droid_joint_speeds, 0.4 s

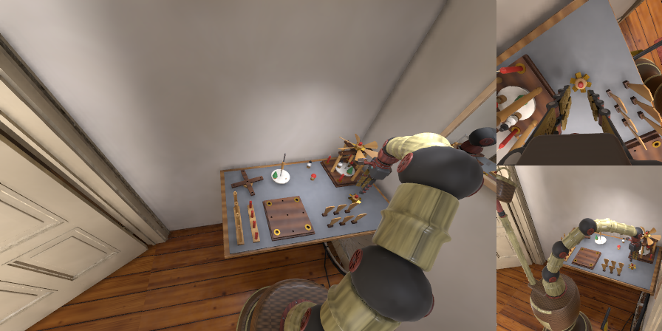R joints 36 28 20 73 0 58 73, 587 -398 120, 1 -1 -100, -95 31 -1, 37. Torso joints 176. Base. Camera 59 188 829, 69 2 -72, 2 -100 0

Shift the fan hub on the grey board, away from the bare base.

[0.01, 0.02, 0.02, 0.01, 0.00, -0.04, -0.01, 0.77, 0.000, 0.000, 0.000, 0.000]
